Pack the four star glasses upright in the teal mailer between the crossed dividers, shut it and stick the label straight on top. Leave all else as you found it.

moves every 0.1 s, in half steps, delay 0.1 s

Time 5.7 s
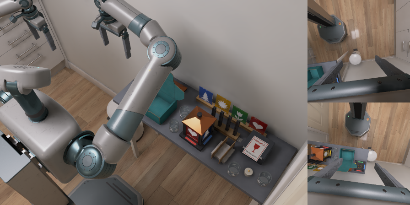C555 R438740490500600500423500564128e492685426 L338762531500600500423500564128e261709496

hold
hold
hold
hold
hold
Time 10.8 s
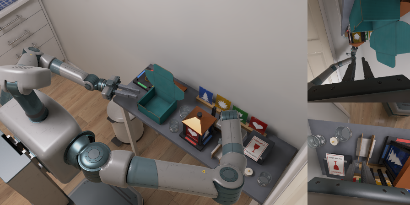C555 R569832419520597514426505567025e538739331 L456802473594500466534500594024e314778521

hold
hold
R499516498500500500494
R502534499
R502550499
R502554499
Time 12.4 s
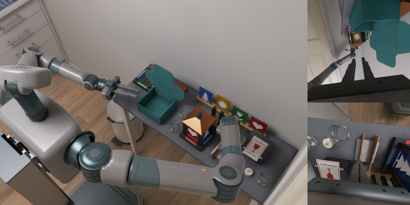C555 R570844419519597514426505567002e538744334 L455802473594500466534500594024e314778521

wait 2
R497476499
R496454500
R494434501500502500500
R484426500500504500500e501466488
R463414499500514500500
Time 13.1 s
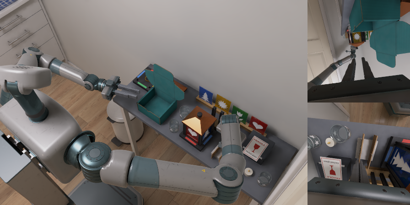C555 R570837419520597514427505568002e538741332 L455802473594500466534500594024e314778521

R439404496500522500500
R422396494501530502500
R412392492501534502500
R410390493501536502500
R405394496501536502500
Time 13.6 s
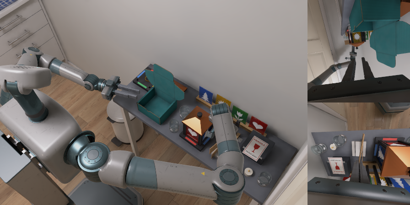C555 R556817419522597511440504580002e537733328 L455802473594500466534500594024e314778521

R396408510501538502500e505464536
R386424524501538502500e509466556
R378440535501540502500e510468587
R376452543501540502500e509474606
R378466556501542502500e507476623 L497498499
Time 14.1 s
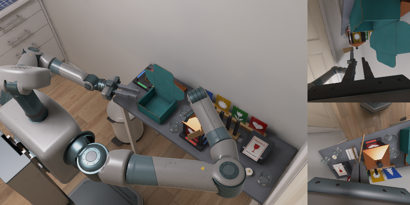C555 R534799423524597506465503594002e539727339 L455802473594500466534500594024e315778521

R382482567501544502500
R389498581503546501500
R394508590503546501500
R398516593503546501500
R399518595503546501500e463508660
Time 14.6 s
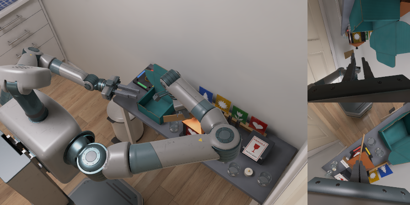C555 R510797439524597499497502600002e537725371 L455802473594500466534500594024e314778521

R400516594503546501500e455508651
R403516590503544501500e448508641
R418514575503538501500
R436510559504530500500
R461504534504518500500
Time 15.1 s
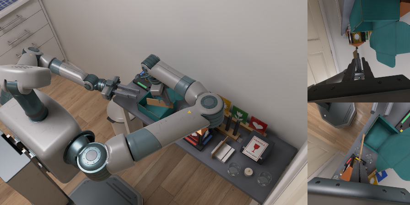C555 R490801458523597492529501596002e527727400 L455802473594500466534500594024e314778521

hold
hold
hold
hold
R499498498
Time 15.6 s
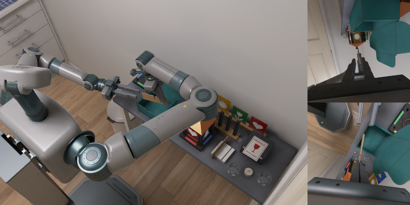C555 R487802461522597492534500594002e526727402 L455802473594500466534500594024e314778521

hold
R501500497
hold
hold
L518498491500500500494
L534498484
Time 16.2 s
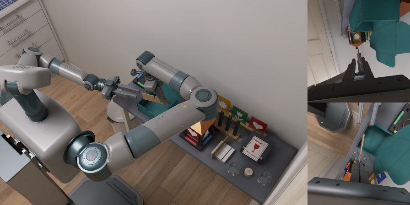C555 R487802462522597492534500594002e526727402 L455802473594500466534500594022e315778521

L551498480
L552498479e543544484
L547498482e539540484
L536498483e533534485
L521498489
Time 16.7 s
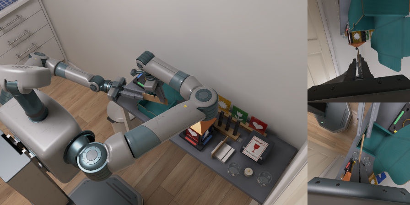C555 R487802462522597492534500594002e526727402 L465802470594500465535500594018e323787517

hold
hold
hold
hold
L501498497500500500482
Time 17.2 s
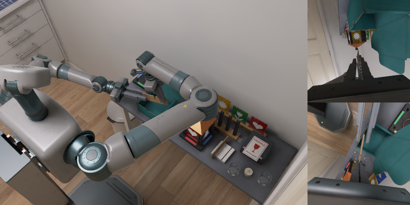C555 R487802462522597492534500594002e526727402 L467802469594500466534500594018e323789517

hold
hold
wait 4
L500498496
L502498495
hold
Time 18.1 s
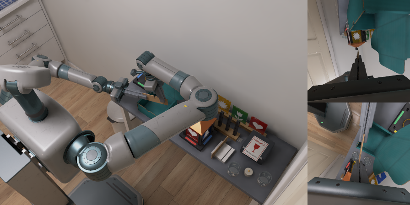C555 R487802462522597492534500594002e526727402 L467802469594500466534500594002e324789517

hold
L502498495
hold
hold
R499498498500500500522
hold
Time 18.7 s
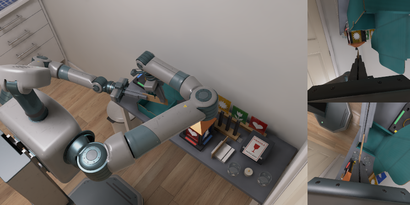C555 R487802461522597492534500594002e526727402 L467802469594500466534500594002e323789516

hold
R499498498
R499482498
R499454498
R516430492501496502500
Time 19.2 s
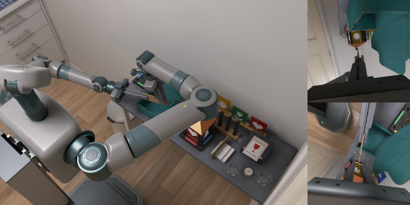C555 R487799462522597492534500594024e526726402 L467802469594500466534500594002e324789516

R543426479501490502500
R576436464503482501500
R603450452502476499500
R619470443503470501500 L502498495488500504500
R623490437503464501500e543502368 L500498496466500513500
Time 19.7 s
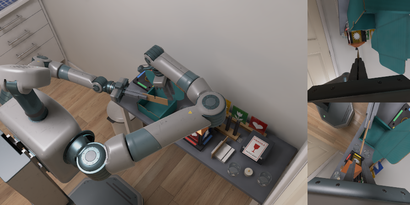C555 R503787455522597496521499598024e533720385 L467802469594500465535502594002e324789517

R620508432503460501500 L500498496435500523500
R616520429502456499500 L498498496407500534500
R615526427502454499500 L498496496390500540500
R615528427503454501500 L499498498380500543500
R615530430504454500500 L501496497380500543500
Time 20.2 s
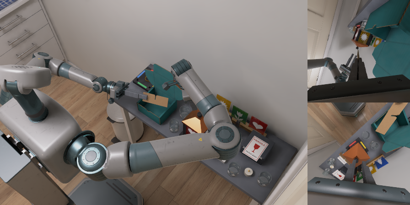C555 R528791440521598505490497599024e539725355 L467802469594500466526565571002e326784520

R613534431504454500500e499524378 L500498496379500544500e518472517
R604550440504454500500 L498498496379500544500
R589574455504452498500 L497498499379500544500
R574598470504452498500 L497498499378500542500e513482511
R562614481504452498500 L499498498379500541500
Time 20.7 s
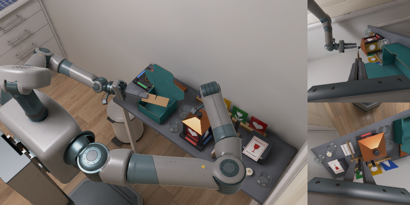C555 R550804428517597515456494590024e538732334 L467802468594500466496600491002e328780522

R556622486504454500500 L499498498378500542500
R554622487504454500500e497542490 L499496498379500544500e511486508
R548610488504460500500 L496496497379500544500
R540590490504466498500 L496496497379500544500e510486506
R527562495502476499500 L496498497387500539500
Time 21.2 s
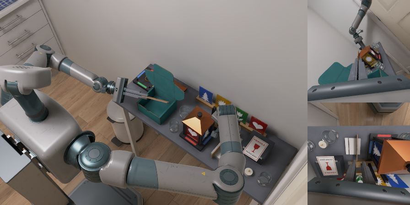C555 R562829425511597522431491572024e537740330 L468802468594501466470550418002e329777524

L497496499402500534500
L497498499429500524500
L497498499460500514500
hold
R497498499
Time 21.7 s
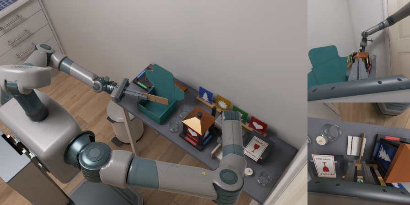C555 R563833425509597523427491567024e537742331 L467802468594500466466500406002e330777524

R497498499
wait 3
R496496500 L496498500
hold
L496498500
R496498500
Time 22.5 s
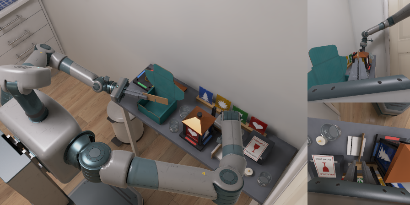C555 R563833425510597523427491568024e537742331 L467802469594501466466500406002e329776524

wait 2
R496514502500500500496
R496530502
R495546503
R496548502502498499500 L497498499
R496544502
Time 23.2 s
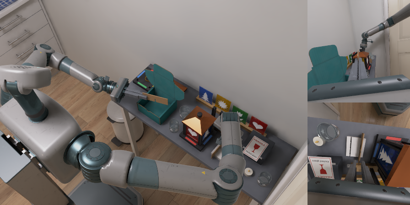C555 R563838426509597523427491567020e537745333 L467802469594501466466500406002e329776524

R496534500
R496520502
hold
hold
hold
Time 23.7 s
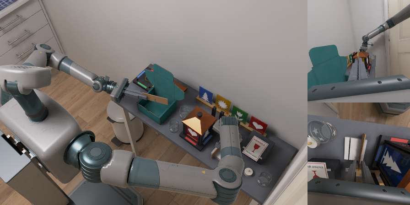C555 R563845426509597523426491567020e537747334 L467802469594501466466500406002e329776524

R497496499500500500480
hold
hold
hold
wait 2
R499476498
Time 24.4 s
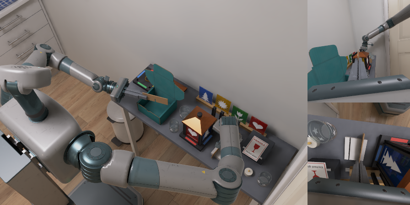C555 R562844426509597523426491567002e537747334 L467802469594501466466500406002e329776524

R500454496
R498432496
R490424494
R464412492499496498500e499464478
R438402490497490499500e499460476
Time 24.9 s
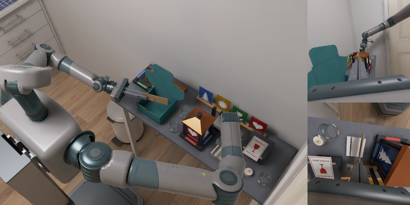C555 R561832425510597524426491567002e537742330 L467802469594501466466500406002e329776524

R416394488496486497500e498458474
R409390487496486497500e497460472
R407390486498486496500 Le506496503
R407388486497486499500
R407388486497484499500
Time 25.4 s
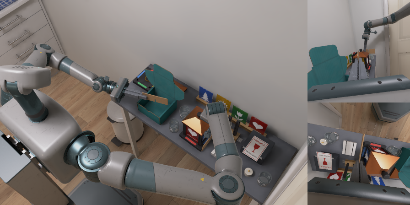C555 R543809423510597523419494559002e536734323 L467802469594500466466500406002e330776524

R407390486497484499500
R407390486497484499500
R408396492497486499500
R413434524497486499500
R421480560497488499500e518480590
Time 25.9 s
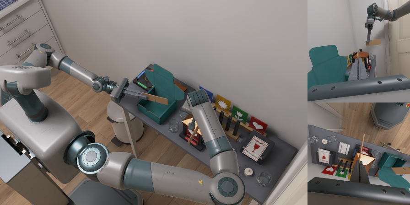C555 R524787422509597523414496550002e536727323 L467802468594500466466500406002e330776525

R435528591497488499500e521494620
R449556609499490498500e518510631
R455570612499492498500e512524634
R458574613502494499500e504530631
R457574611502494499500
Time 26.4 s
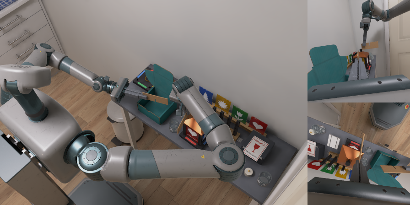C555 R513798444508597521410498544002e539728350 L467802469594500466466500406002e330775524

R458574613502492499500
R459572615501492497500
R455572612501492497500
R441566602501494497500e470538622
R421552585502492499500e465534614
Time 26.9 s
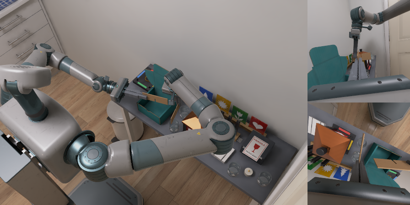C555 R504814467508597521408499539002e536737378 L467802469594501466466500406002e330776524

R397530557502492499500e465520600
R383510531502492499500
R391500513
R414496505500496500500
R449498502500498500500
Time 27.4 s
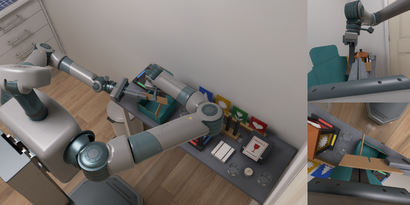C555 R483818476508597522406500535002e529740395 L467802469594500466466500406002e330776525

R477498499
hold
hold
hold
hold
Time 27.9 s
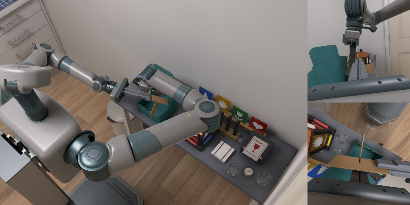C555 R480818476508597522406500534002e529740397 L467802469594500466466500406002e330776525

hold
hold
R503500496
hold
hold
R499498498
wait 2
R499490498
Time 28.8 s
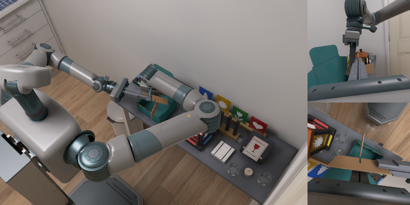C555 R480818476508597522406500534002e529740397 L467802469594500466466500406002e330776525

R501482497
R501474497
R501474497
R502470499
R502466499
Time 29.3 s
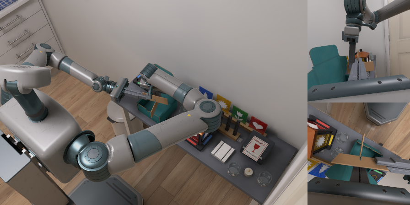C555 R480814476508597522406500534002e529738396 L467802469594500466466500406002e330776525

R499462498
R499460498
R498458496
R501458497
R501462497e503476496
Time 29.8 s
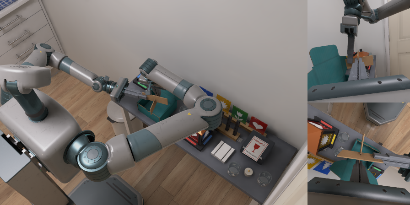C555 R480805476508597522406500534002e529733396 L467802469594500466466500406002e330776525

R501468497e500478500
R499478498e500484500
R499486498 L500498496500500500516
hold
hold
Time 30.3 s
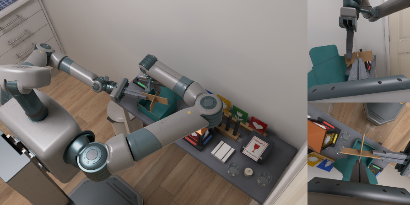C555 R481801476508597522406500534002e529729396 L467802469594500466466500406002e330776524

hold
hold
hold
L499498498
hold
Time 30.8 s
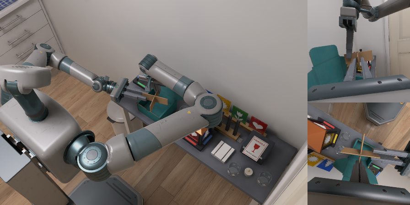C555 R481801476508597522406500534002e529729396 L467802469594500466466500406018e330776525

hold
hold
hold
hold
L500498496
